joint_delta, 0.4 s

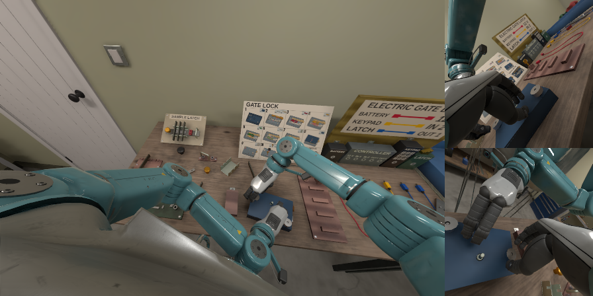R joints 66 3 -84 58 102 -83 -99, 386 25 70, 0 1 -100, -85 52 0, 38, tips 15 20 124, 21 73 125, 4 74 125. L joints 43 9 -105 105 -26 -90 94, 344 -61 52, 42 -8 -90, -88 21 -43, 17, tips 16 -33 121, 21 -65 125, 4 -65 125. Torso joints 424. Base. Camera 104 36 619, 60 30 -75, 45 -89 0

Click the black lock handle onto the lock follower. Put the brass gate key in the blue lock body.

R493455490419489469414501t500499500i500500500m500500500 L494502491483500510506536t498535503i500500500m500500500
